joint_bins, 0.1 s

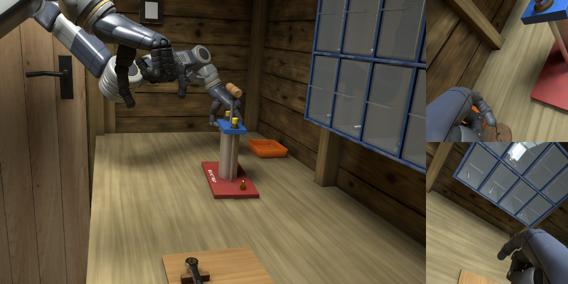R joints 37 54 -58 112 32 -87 29, 529 -113 273, 21 5 -98, 94 26 22, 47, tips 15 4 123, 15 89 124, 6 44 74, -10 40 66, -21 39 59. L joints 1 53 67 71 -14 -82 -75, 549 444 88, -1 6 -100, -98 18 2, 18, tips 17 -23 107, 17 -68 108, 6 -45 63, -10 -42 56, -22 -41 51. Torso joints 622. Base. Camera 750 -698 377, -20 94 -27, 97 22 5

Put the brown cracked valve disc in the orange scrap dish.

128 128 128 128 128 128 128 126 128 128 128 128 128 128 128 128 128 128 128 128 128 128 128 131 127 124 121 131 140 120 7 127 128 128 128 128 128 128 128 128 128 127 128 128 128 128 128 128 128 128
